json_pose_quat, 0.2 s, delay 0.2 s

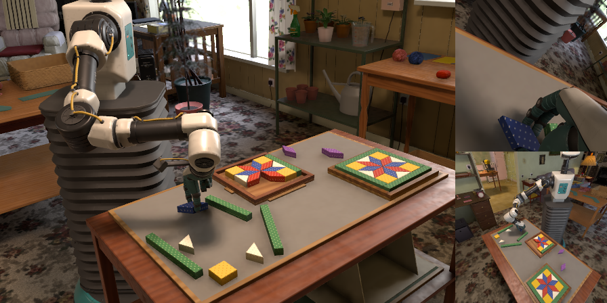R 319 -452 51, 0 0 -100, -33 94 0, 23, tips 14 28 124, 24 69 126, 6 64 124, -10 40 61, -21 40 55. Base. Camera 486 -1479 656, -7 91 -41, 100 5 -5
{"arm": {"position": [0.319, -0.452, 0.051], "rotation": [0.001, -0.167, 0.986, -0.002], "gripper": 0.023, "thumb": [0.014, 0.028, 0.124], "index": [0.024, 0.069, 0.126], "middle": [0.006, 0.064, 0.124], "ring": [-0.010, 0.040, 0.061], "little": [-0.021, 0.040, 0.055]}, "base": [0.000, 0.000, 0.000]}

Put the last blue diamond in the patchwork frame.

{"arm": {"position": [0.350, -0.430, 0.083], "rotation": [0.000, -0.050, 0.999, -0.001], "gripper": 0.009, "thumb": [0.016, 0.037, 0.122], "index": [0.023, 0.060, 0.124], "middle": [0.006, 0.062, 0.123], "ring": [-0.010, 0.041, 0.057], "little": [-0.021, 0.041, 0.052]}}
